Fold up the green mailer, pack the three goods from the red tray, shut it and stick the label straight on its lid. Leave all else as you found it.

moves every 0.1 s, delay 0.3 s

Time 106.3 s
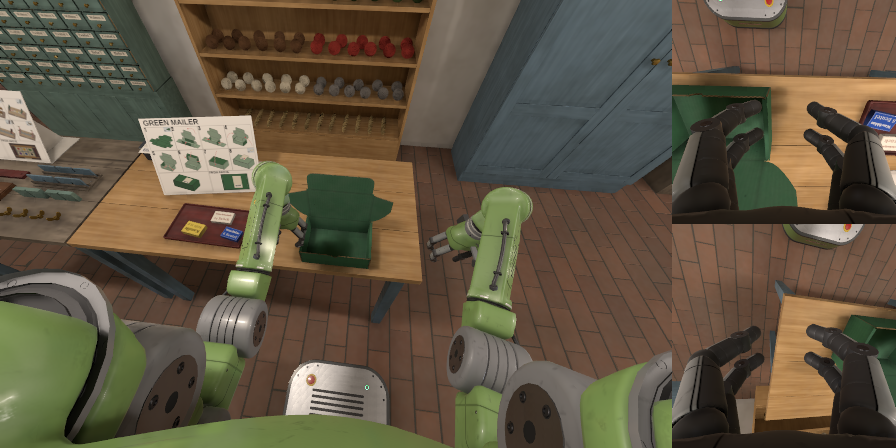C556 R578665328487599510401487493050t518467646i518533647m482533647r482467647e558614251 L461667343498600500401498511050t518533647i518467647m482467647r482533647e454618267

B529528499
B527526499
Re500508500 B519518500
hold
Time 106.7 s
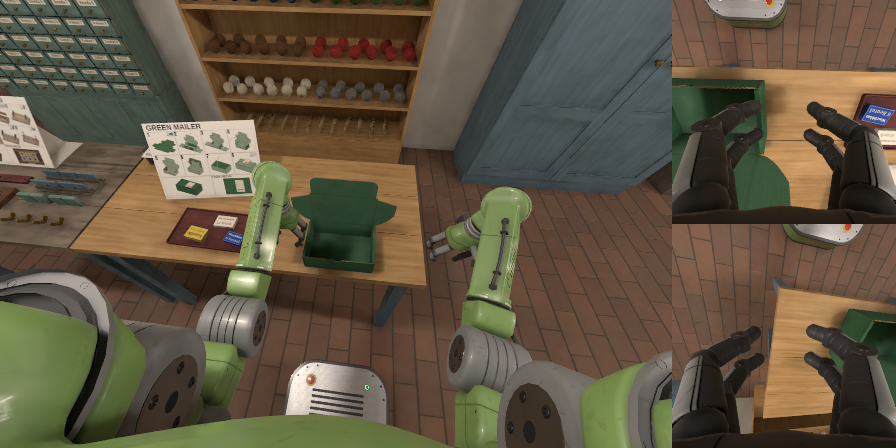C556 R577665330486598511401487493050t518467646i518533647m482533647r482467647e555614254 L460666344498600501401498511050t518533647i518467647m482467647r482533647e451619270

hold
hold
hold
hold
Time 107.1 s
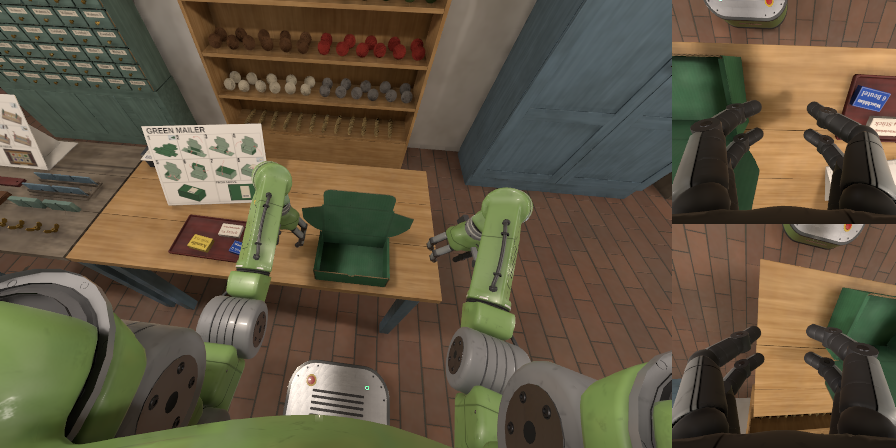C557 R579665326488599509401488493050t518467646i518533647m482533647r482467647e561615247 L463668341499600499401499511050t518533647i518467647m482467647r482533647e457618262

hold
hold
hold
hold
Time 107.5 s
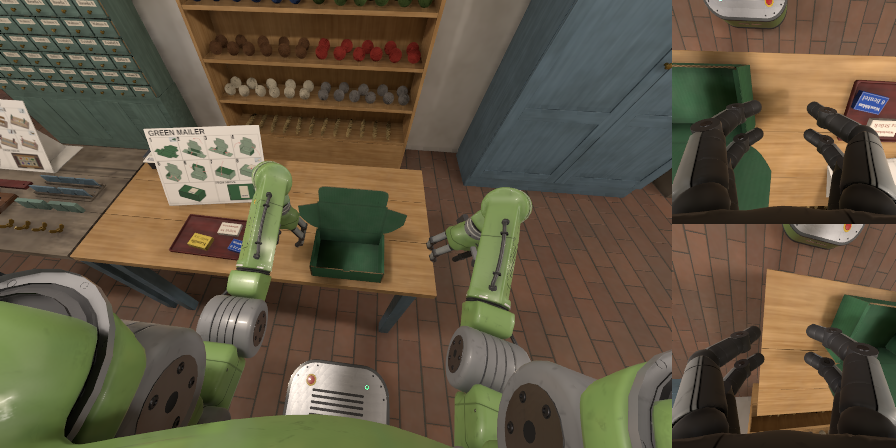C556 R577665329486598511401487493050t518467646i518533647m482533647r482467647e556615254 L460666344498600501401498511050t518533647i518467647m482467647r482533647e452619269

hold
L474501502500502500500t500504500i500496500m500496500r500504500
L446505510500503500500t500510500i500491500m500490500r500510500
L435506512500504499500t500514500i500486500m500485500r500515500
